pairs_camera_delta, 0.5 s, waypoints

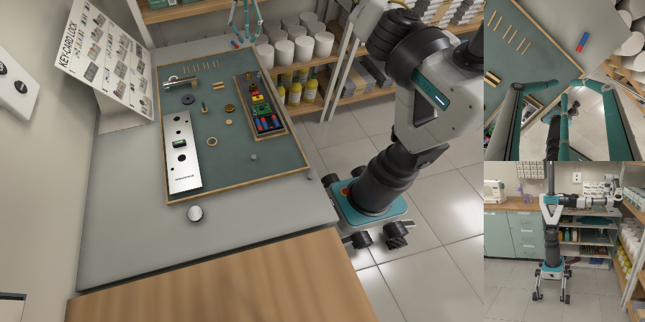R 20 -469 912, 8 54 84, 88 -43 19, 27, tips 0 -21 200, 17 10 199, -17 10 199. Base. Camera 1466, -7 -53 -84

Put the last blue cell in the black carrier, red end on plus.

position x=-45 y=-54 z=+79 rotation rx=+0.2 ry=-2.3 rz=-2.8 grip=-1 thumb thumb_x=+0 thumb_y=+0 thumb_z=+0 index index_x=+0 index_y=+1 index_z=+0 middle middle_x=+0 middle_y=+0 middle_z=+0 | base forward=+0 left=+0 turn_left=+0.0
